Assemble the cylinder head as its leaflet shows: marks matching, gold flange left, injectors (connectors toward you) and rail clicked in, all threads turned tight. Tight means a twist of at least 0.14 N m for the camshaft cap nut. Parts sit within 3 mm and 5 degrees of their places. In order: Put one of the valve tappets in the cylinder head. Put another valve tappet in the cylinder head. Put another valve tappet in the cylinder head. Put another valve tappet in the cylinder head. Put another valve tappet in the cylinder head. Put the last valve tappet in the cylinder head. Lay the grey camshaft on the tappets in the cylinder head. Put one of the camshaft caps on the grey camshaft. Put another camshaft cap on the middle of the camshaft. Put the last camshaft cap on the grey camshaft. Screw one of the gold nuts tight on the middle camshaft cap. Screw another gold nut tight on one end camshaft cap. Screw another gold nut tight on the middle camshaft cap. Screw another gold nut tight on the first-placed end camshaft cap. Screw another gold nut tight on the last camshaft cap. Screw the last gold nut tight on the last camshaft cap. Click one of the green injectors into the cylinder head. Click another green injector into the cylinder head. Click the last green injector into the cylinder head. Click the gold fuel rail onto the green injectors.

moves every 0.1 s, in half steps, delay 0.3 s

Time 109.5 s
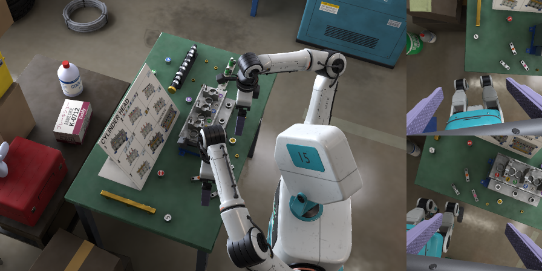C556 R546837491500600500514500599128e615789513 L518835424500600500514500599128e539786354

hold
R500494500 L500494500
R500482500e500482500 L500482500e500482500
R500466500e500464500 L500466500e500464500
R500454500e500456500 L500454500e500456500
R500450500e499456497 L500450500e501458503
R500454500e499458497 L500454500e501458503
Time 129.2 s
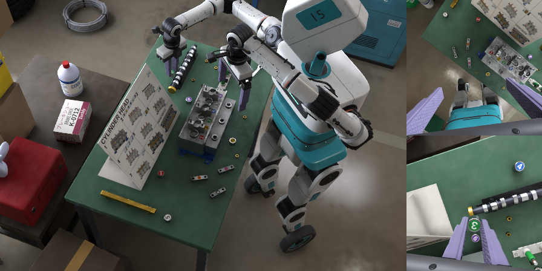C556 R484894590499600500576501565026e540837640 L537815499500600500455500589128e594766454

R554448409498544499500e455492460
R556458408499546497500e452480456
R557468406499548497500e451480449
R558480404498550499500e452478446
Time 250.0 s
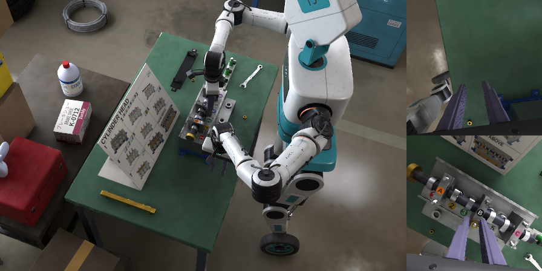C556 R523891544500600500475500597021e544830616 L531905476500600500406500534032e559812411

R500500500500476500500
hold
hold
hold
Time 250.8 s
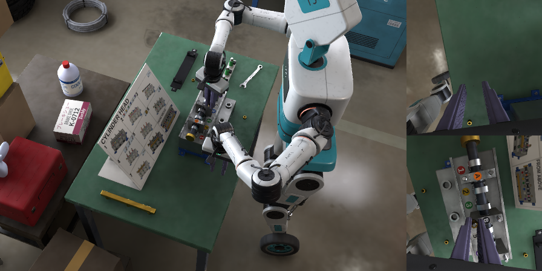C556 R523891545500600500425500566012e544830616 L531905476500600500406500534032e559812411

R500500500500612500500
R500500500500612500500
R500500500500612500500
R500500500500612500500
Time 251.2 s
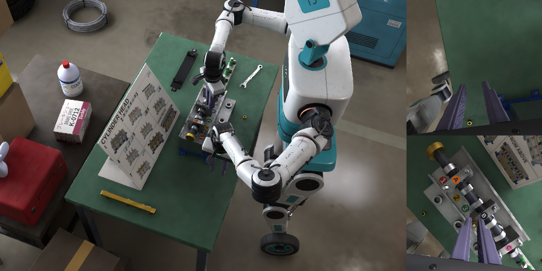C556 R523891545500600500479500598012e544830617 L531905476500600500406500534032e559812411

R500500500500612500500
R500500500500610500500
R500500500500610500500
R500500500500612500500
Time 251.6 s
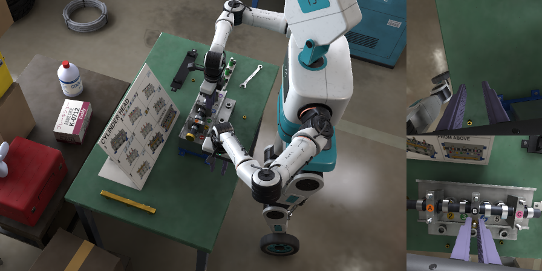C556 R523891545500600500567500574012e544831617 L531905476500600500406500534032e559812411

R500500500500612500500
R498500499500612500500
R498500499500612500500
R498500499500612500500
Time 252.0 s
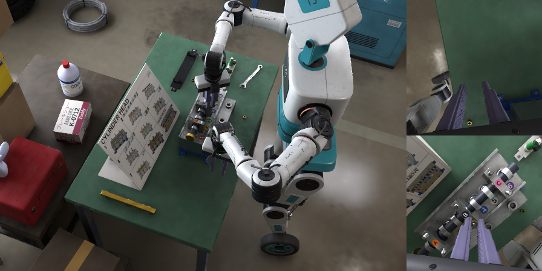C556 R523891545500600500600500510012e544832617 L531905476500600500406500534032e559812411

R498500499500612500500
R498500499500612500500
R498500499500612500500
R498500499499612502500
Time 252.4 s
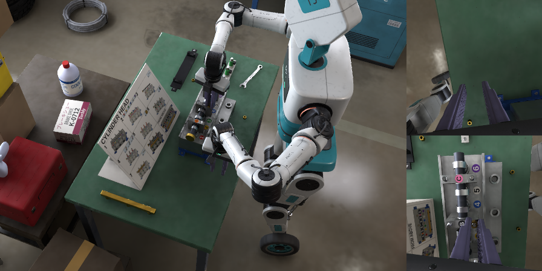C556 R523891545500600500566500425012e544833616 L531905476500600500406500534032e559812411

R498500499499610502500
R498500499500610500500
R498500499500604500500
R498500499500566500500
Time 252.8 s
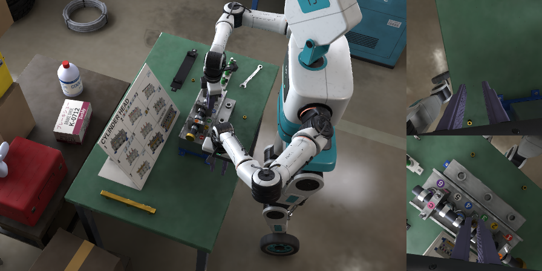C556 R523891545500600500498500400012e544834616 L531905476500600500406500534032e559812411

R500500500500526500500
hold
hold
R500500500500502500512
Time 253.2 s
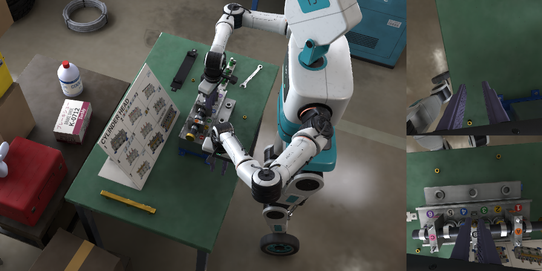C556 R523891545500600500443500418012e544835616 L531905476500600500406500534032e559812411

hold
hold
hold
R500498500 L502502501
R500486500 L507504509500506500500
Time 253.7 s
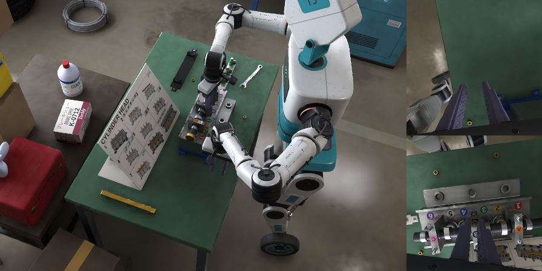C556 R523891545500600500442500418024e544835616 L531905476500600500406500534032e559812411

R500472500500498500500 L514508520500516500500
R499460502500484500500 L529516543500524500500
R497454507500466500508e500460506 L546526565500530500500
R495458519500438500500e504456519 L556536583500532500500
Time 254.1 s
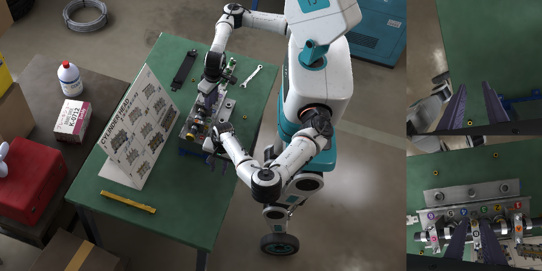C556 R523889545500600500442500419024e544833616 L532906477500600500407500537032e558812413

R492466531500416500500e510456530 L563542592500534500500
R490480543500406500500e516468538 L562548590501534498500
R488490549500402500500 L557550581503532499500
R486500554500402500500 L540554558503526499500
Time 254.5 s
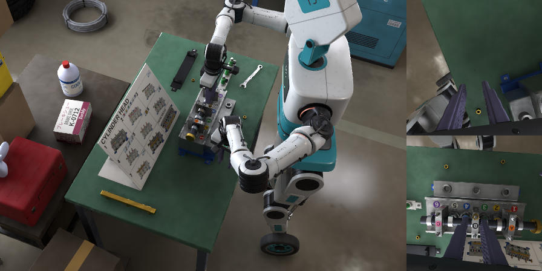C556 R522879548499600500482500402032e545824619 L544913495500600499420500560032e544813428

R484504560500404500500 L523552534502522501500e479552545
R482510564500406500500 L511544515e491550514
R482514564500408500500 L503530503502504501500e501536496
R483518566500408500500 L498514499e504520495
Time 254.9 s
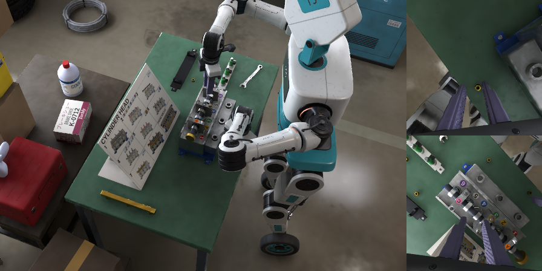C556 R519878559499600500544500410032e549824629 L553923507500600499433501574032e534823444

R483520566502408501500
R483522566502408501500
R484526565500408500500
R482526564500408500500 L500500500
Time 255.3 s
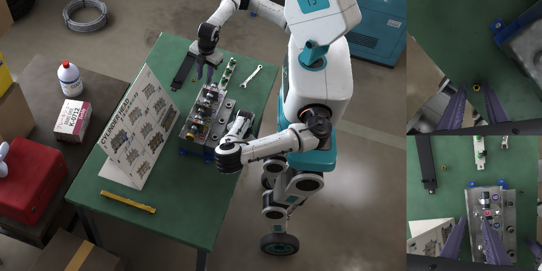C556 R515882575500600499595500468032e555826638 L553929508500600500436500577032e534828444

R484528560500408500500
R487534557502406501500
R486536553502406501500
R489540545500408500500
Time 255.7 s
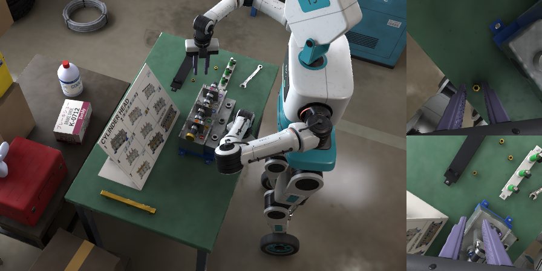C556 R512887587500600499596500528032e561829645 L554929508500600500436500577032e534828444

R490544537500412500500
R495546526500426500500
R496544516502444501500
R497536507501466503500
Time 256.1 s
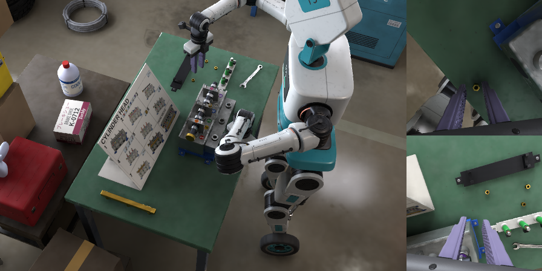C556 R509895598501600499556500583032e565832648 L554929508500600500436500577032e534828444

R499526502500484500500
R500512500500494500500
R500504500
R500500500
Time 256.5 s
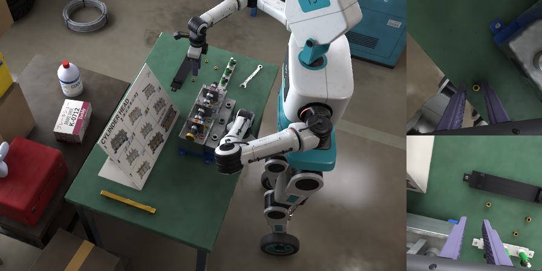C556 R508904601501600500523500597032e566835649 L554929508500600500436500577032e534828444

hold
L500500500500496500500
L499500504501470498500e505522491
L498502506501446498500e509538482
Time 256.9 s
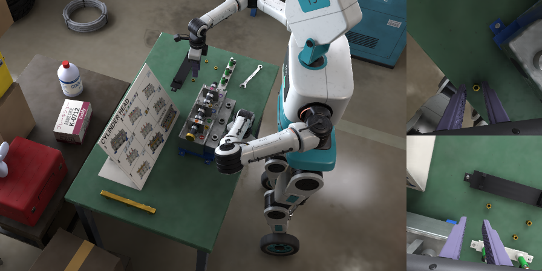C556 R508905601501600500521500598032e566835649 L554929508500600500436500577032e534828444

L499504504500450500500
L499504504500466500500
L499506502500482500500
L500510500
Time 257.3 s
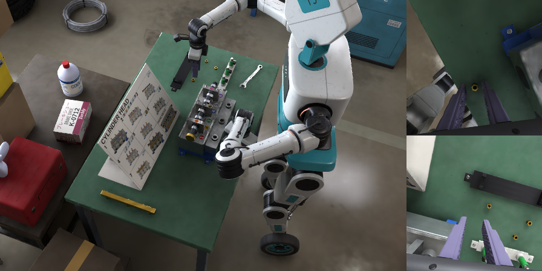C556 R508905601501600500521500598032e566836649 L553929509501600500416500555032e535833442

L501510498e503514497
L500508500500502500468e505520498
Le503512497
L500502500500500500500
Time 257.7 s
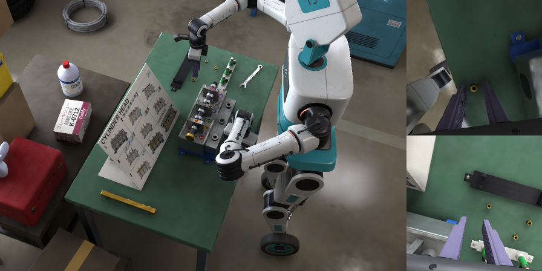C556 R508905601501600500522500598032e566836649 L553931509501600500412500548032e536836441

hold
hold
hold
hold
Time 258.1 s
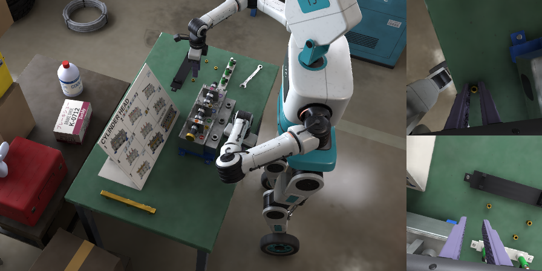C556 R508905601501600500522500598032e566836649 L553932509501600500412500548012e536838441

hold
L500486500
L497468501
L490440505
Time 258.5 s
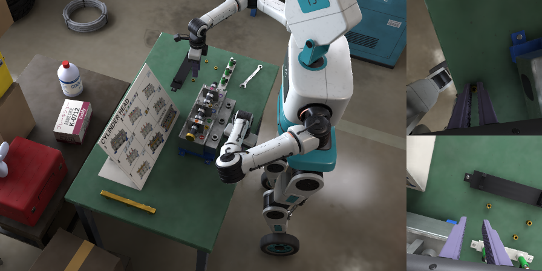C556 R508905601501600500522500598032e566836649 L553931509501600500412501548012e536838441

L480416507500498500500
L456402515500494500500
L436398523498492499500e496436505
L420402530498490499500e494438515
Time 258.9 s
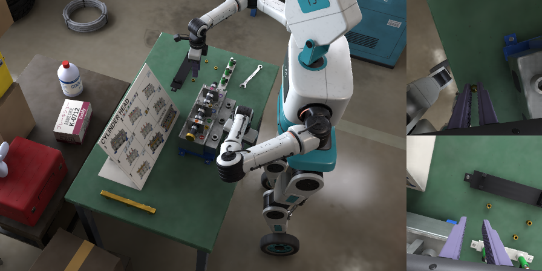C556 R508905601501600500522500598032e566836649 L551919510500600501412500547012e536831439

L414408534500490500500e494452521
L413416533500490500500e494460528
L415424532500490500500
L427440528500492500500
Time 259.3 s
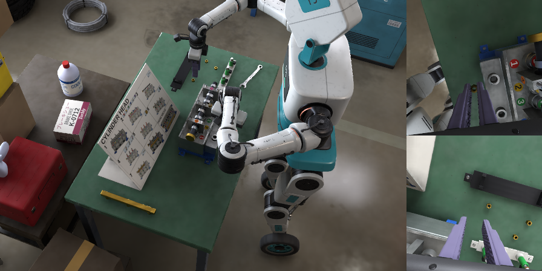C556 R508905601501600500522500598032e566836649 L535898516501600500409501541012e535818442

L440456522499494502500
L458476514501496503500
L473496509501496503500
L488512504
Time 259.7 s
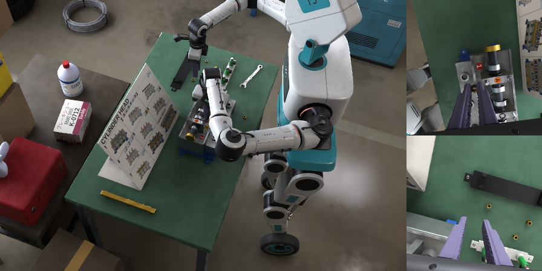C556 R508905601501600500522500598032e566836649 L518883523501600500406501535012e534813449

L497520501
hold
L500504500
hold
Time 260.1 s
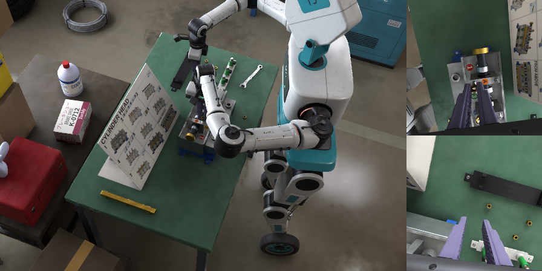C556 R508905601501600500522500598032e566836649 L515886524500600500406500534012e533814450

hold
L501504498
L501508498
L501514498
L500518500
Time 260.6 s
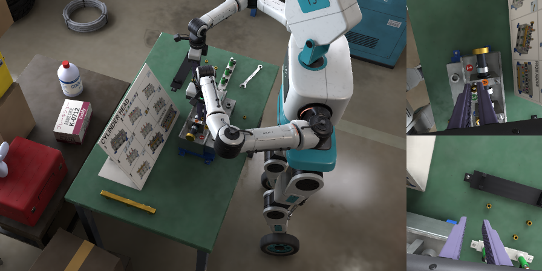C556 R508905601501600500522500598032e566836649 L515886524500600501406500534012e533814450

L500518500
L500512500
hold
hold
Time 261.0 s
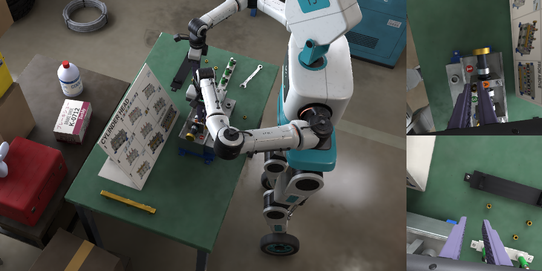C556 R508905601501600500522500598032e566836649 L515890523500600501406500534012e533816450

L500504500500548500500e499502502
L500504500500596500500
L501504498500614500500
L501504498498616499500e499502502
L501504498498618499500
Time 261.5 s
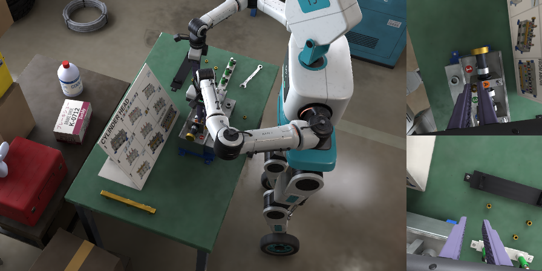C556 R508905601501600500522500598032e566836649 L515890524500600501417500555012e533816450

L500504500500616500500
L500504500500616500500
L500504500500616500500e499502502
L500504500500616500500
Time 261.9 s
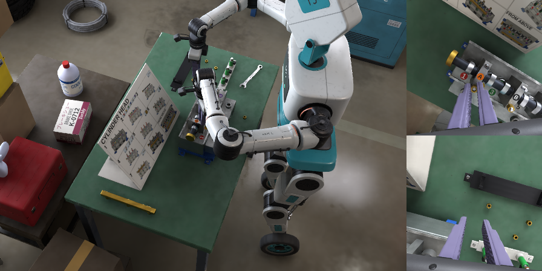C556 R508905601501600500522500598032e566836649 L515890524501600500488500599012e532818450

L500504500500616500500
L500504500500616500500
L500504500500616500500e499502502
L500502500500618500500
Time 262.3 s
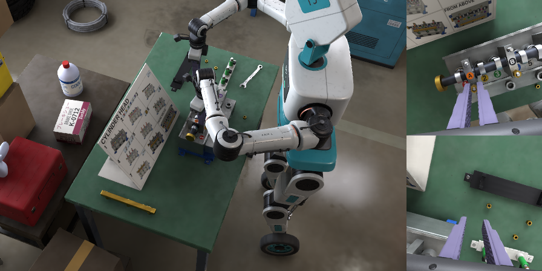C556 R508905601501600500522500598032e566836649 L515890523500600500568500573012e532819451

L500500500499618502500
L500500500500616500500
L500500500500614500500e500502500
L500500500500614500500
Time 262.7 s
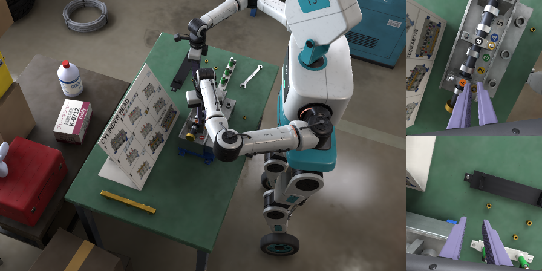C556 R508905601501600500522500598032e566836649 L515890523500600499599500484012e532820451

L500500500500614500500
L500500500500616500500e501500498
Re498494499 L500500500500616500500
L500500500500614500500
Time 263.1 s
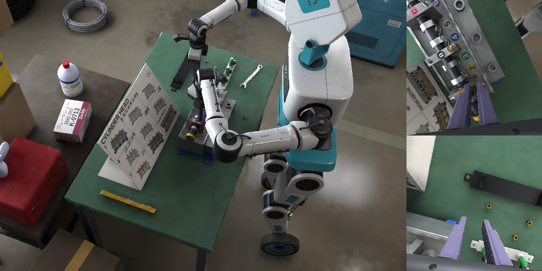C556 R508905601501600500522500598032e566836649 L515890523499600500552500414012e532821450

L500500500500614500500
L500500500500614500500
L500500500500606500500
L500500500500568500500e500500500
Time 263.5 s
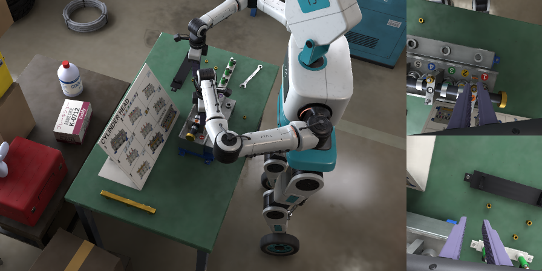C556 R508905601501600500522500598032e566835649 L515890524499600500478500402012e532822450

hold
hold
L500500500500500500500
L500500500500500500510
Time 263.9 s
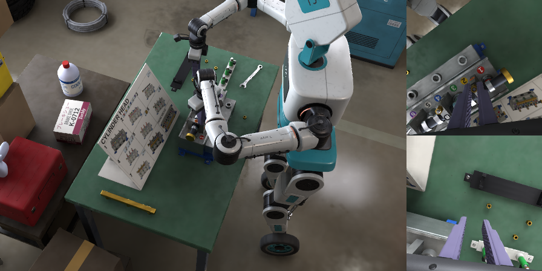C556 R508905601501600500522500598032e566835649 L515890524500600501426500433012e532822450

L500500500500500500509
hold
hold
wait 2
L500500500500492500500
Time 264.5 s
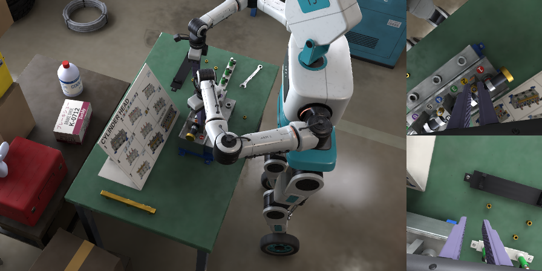C556 R508905601501600500522500598032e566835649 L515890524500600501425500433021e532822450

L500500500500452500500
L500500500500408500500e501494498
L500500500500390500500
L500500500500386500500
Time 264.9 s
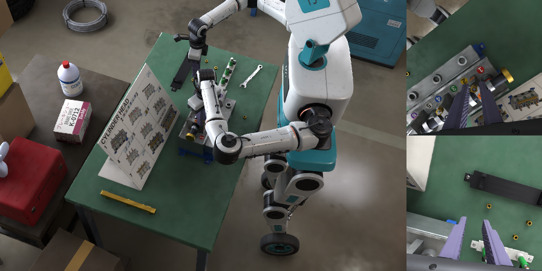C556 R508905601501600500522500598032e566835649 L515890523500600501436500423021e532823450

L500500500500384500500e501496498
L500500500500384500500
L500500500500384500500
L500500500500384500500e500496500
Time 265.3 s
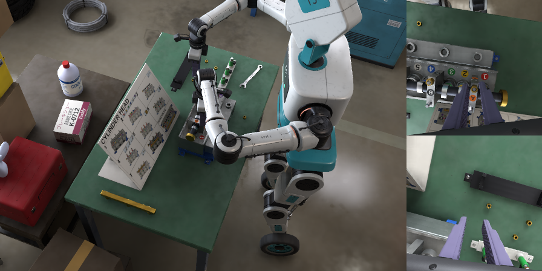C556 R508905601501600500522500598032e566835649 L515890524499600500516500401021e532822450

L501500498500384500500
L500500500500384500500e500494500
L500502500500386500500
L500500500500386500500e500490504
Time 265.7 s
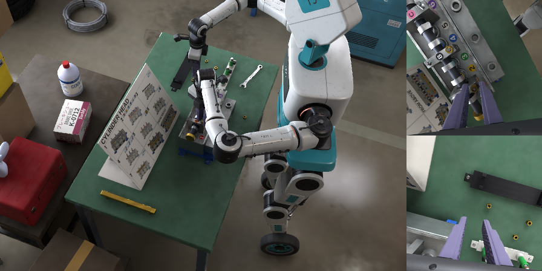C556 R508905601501600500522500598032e566835649 L515890523499600500586501449021e532821450

L500500500500384500500
L500498500500384500500
L500498500500384500500e500494500
L500502500501384498500
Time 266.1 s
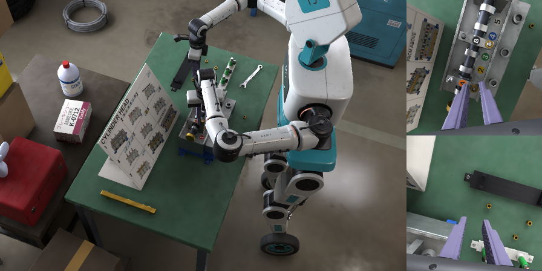C556 R508905601501600500521500598032e566836649 L515890523499600499594501533021e532819451

L500502500500386500500
L502500501500386500500e501494496
L502498501500384500500
L500500500500384500500e501492496
